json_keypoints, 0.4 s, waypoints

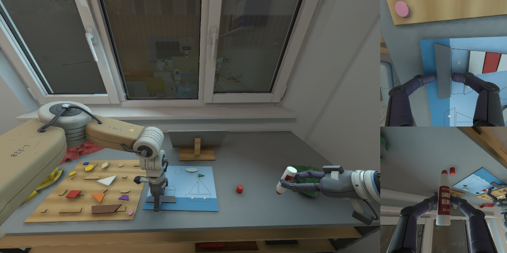R 440 -219 193, 50 48 -72, -68 73 1, 19, tips 0 -17 146, 0 18 146. L 370 210 8, 0 1 -100, 97 23 0, 28, tips 0 22 130, 0 -22 131. Base. Head 14 31. Camera 117 21 548, 83 21 -52, 25 -97 0
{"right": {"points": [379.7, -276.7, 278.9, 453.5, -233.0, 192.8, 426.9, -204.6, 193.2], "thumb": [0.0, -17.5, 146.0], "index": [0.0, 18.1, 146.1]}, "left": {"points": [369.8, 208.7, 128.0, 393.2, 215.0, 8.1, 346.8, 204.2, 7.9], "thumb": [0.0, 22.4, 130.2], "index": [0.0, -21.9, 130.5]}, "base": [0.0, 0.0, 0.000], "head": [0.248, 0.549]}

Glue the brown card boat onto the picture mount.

{"right": {"points": [379.6, -277.1, 278.9, 448.2, -227.9, 192.9, 432.1, -210.7, 193.1], "thumb": [0.0, 3.7, 136.8], "index": [0.0, -12.8, 130.1]}, "left": {"points": [358.7, 232.2, 162.1, 383.7, 239.3, 42.2, 333.9, 227.2, 42.0], "thumb": [0.0, 24.4, 130.2], "index": [0.0, -23.9, 130.5]}}
